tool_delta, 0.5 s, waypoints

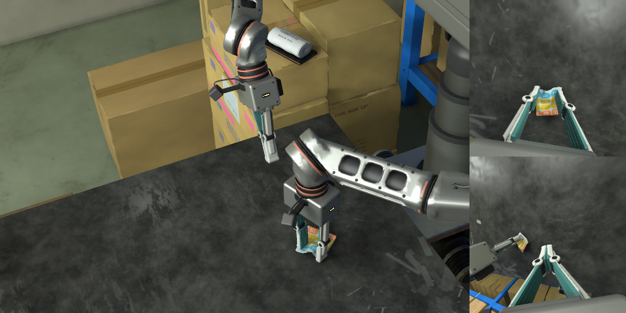R -5 1107 1170, 15 93 -35, -36 38 85, 0. L 69 1207 991, 0 100 0, -70 0 71, 39. Camera 1227, -5 69 73, 100 8 0

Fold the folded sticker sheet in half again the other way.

R501500500500500500501 L495500473500500500499
